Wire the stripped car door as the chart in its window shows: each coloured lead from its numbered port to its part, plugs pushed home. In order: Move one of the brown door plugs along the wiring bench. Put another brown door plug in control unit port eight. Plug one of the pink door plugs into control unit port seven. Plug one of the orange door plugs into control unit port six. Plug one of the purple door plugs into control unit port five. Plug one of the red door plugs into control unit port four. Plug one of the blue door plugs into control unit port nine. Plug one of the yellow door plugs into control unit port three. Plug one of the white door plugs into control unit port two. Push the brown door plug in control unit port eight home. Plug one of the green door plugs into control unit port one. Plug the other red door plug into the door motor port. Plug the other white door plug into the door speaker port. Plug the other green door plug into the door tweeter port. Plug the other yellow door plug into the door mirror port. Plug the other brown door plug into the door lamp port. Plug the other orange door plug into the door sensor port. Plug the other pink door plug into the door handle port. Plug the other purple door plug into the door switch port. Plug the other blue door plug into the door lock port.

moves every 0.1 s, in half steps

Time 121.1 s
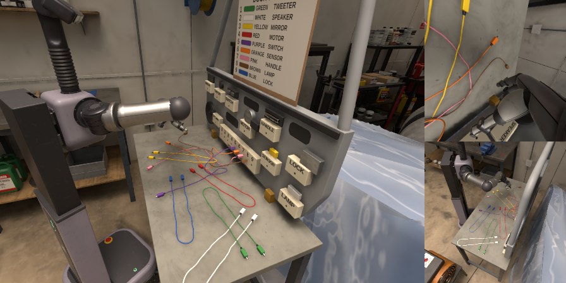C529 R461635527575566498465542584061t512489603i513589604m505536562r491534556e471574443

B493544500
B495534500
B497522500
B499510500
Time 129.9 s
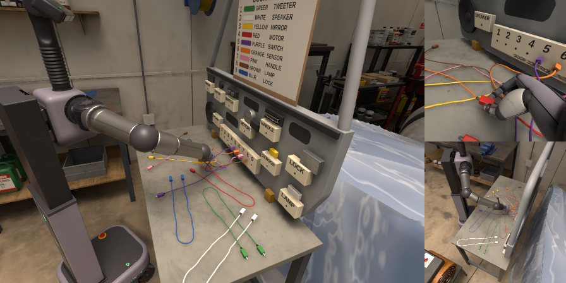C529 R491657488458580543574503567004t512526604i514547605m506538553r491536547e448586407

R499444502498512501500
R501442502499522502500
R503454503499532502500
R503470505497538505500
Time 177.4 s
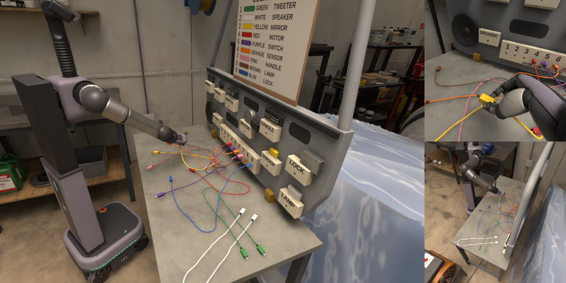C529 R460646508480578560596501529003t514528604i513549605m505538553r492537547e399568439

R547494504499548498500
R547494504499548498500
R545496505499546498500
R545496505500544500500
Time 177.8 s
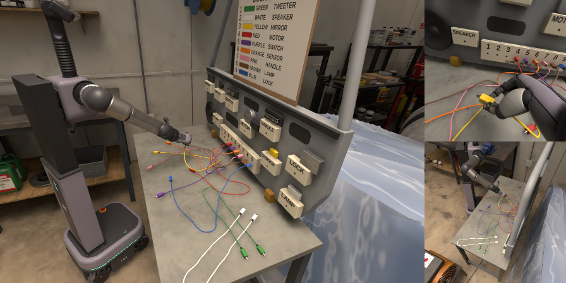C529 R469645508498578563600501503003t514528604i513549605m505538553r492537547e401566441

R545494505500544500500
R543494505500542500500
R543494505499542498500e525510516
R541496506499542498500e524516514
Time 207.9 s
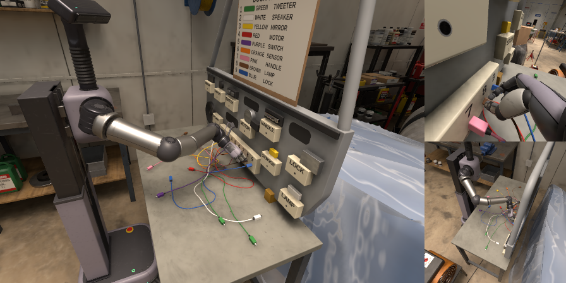C529 R541644469559576526539500408002t513529603i514550604m505537557r492535551e464603418

R475476492t500485502i498515501m500501504r500499505
R460458484t500491501i499508500m500501503
R444448477t500498500m500500502
R435448474i500499500
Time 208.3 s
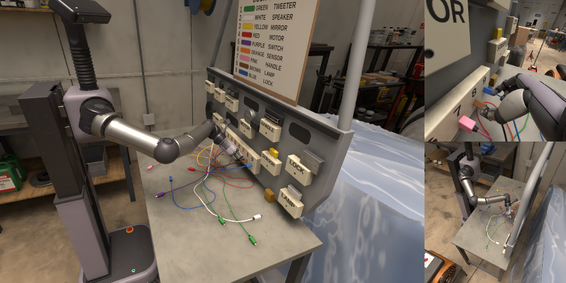C529 R535637466559576526539500408019t513518604i513560605m505537561r492534555e463601412

R438456477m500500501
R449468480m500500501
R468480488
hold
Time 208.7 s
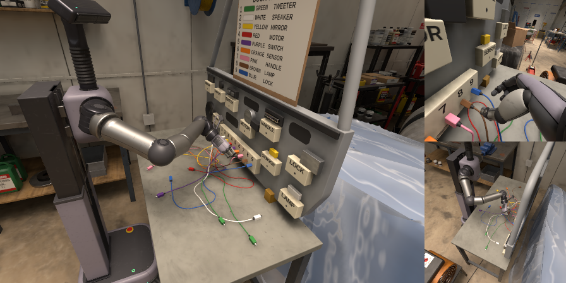C529 R527632463559576526539500408017t513519604i513560605m505537561r492534555e461598405

R494496500m500499501
hold
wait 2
Rt499496501i499505501
Rt499487502i499515502
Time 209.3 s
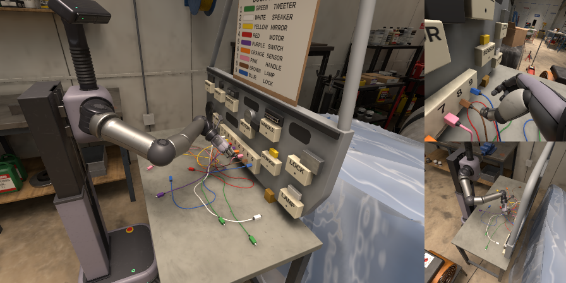C529 R527632462559576526539500408021t513516605i512563606m505536562r492534555e461598405

Rt500478500i500522500
Rt501476498i501523497
hold
Rt500491498
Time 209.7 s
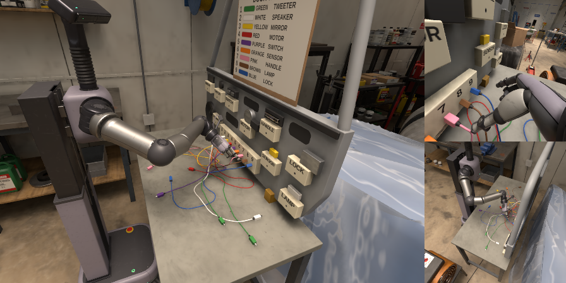C529 R527632462559576526539500408058t513492604i513588604m505536562r492534555e461598405

hold
hold
R497500497499496502500t500504501i500492501
R497502488496490507500t500509500i500485494
R496504478493482512500t500511495i500485489
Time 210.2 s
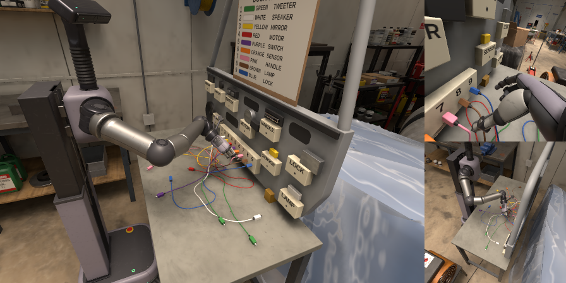C529 R527633461557578526542500409047t513497604i513576602m505536562r492534555e460598404

R494506469491476519500t500513489i500489487
R492508463487470522500t500511487i501491492
R493510458486468524500t500511491i501490497
R493510458483468523500t500511496i500495500
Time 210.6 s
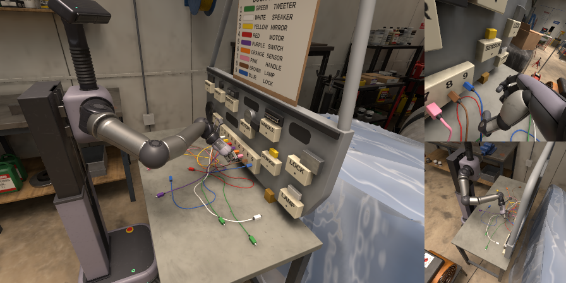C529 R525635455542586529557500418026t513511591i514563591m505536562r492534555e457595397

R494510460483468523500t501510498i500495500
R494510460481468522500t500503499i500498499e479492466
R494510460481466522500t501508498i502491497m500500498r500500499
R494510460478466520500t500499500i500498500m500501500r500500501
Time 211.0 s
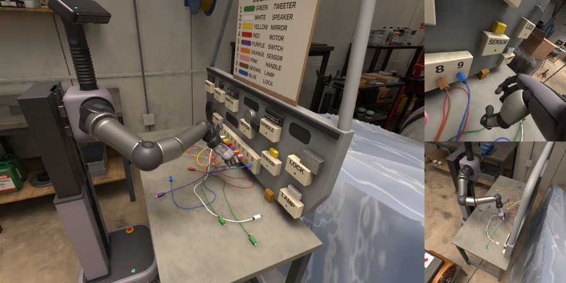C529 R524637448525593525571500430014t514520590i515557590m505536561r492534555e454593391

R494510460478468518500t501501500m500500501r500500501
R494510462478468518500t500503499i500496499m500500501r500500499
R494512462477468516500t500500501i500501501r500499500
R494512462477468516500t500499501r500499500
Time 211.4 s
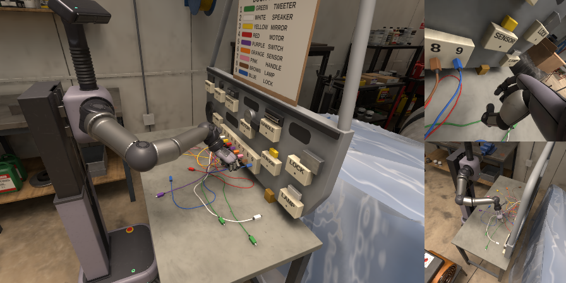C529 R523639441511598516583500445013t514521590i514556591m505536562r492533555e451591388

R492512461475468515500t500498501r500500501
R492512461473466513500
R492512461472466512500
R491512459470464512500
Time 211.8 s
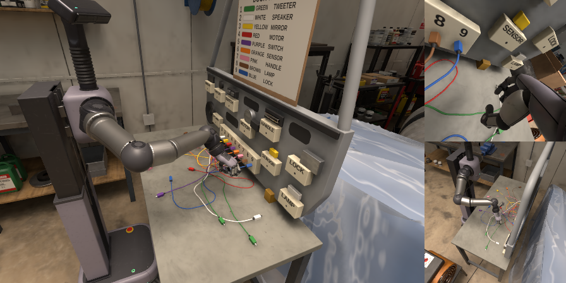C529 R521642434501600502592500462015t514520591i514558592m505536562r492534556e449590385

R491514457470464510500
R489514459470464510500
R490514461471464508500
R490512463470466506500
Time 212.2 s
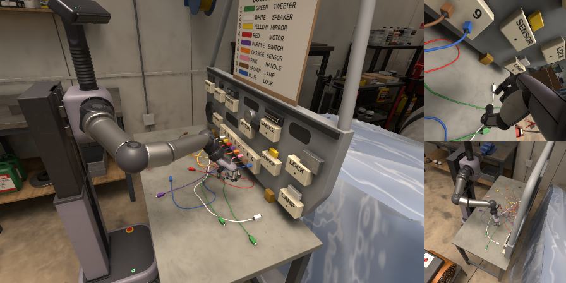C529 R520644426497599485598500482015t514520591i514558592m505536562r492534556e447589382

R490512463472466503500
R488514462471468501500
R488514462471468501500
R488514462471468499500
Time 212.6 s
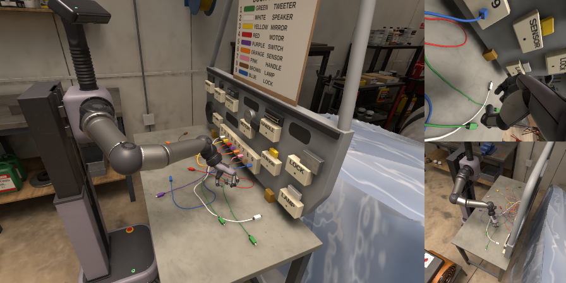C529 R518647419500595468600500501015t514520591i514558592m505536562r492534556e444588380

R488514464471468499500
R488514464470468497500
R488514464472468495500
R488514462471468493500
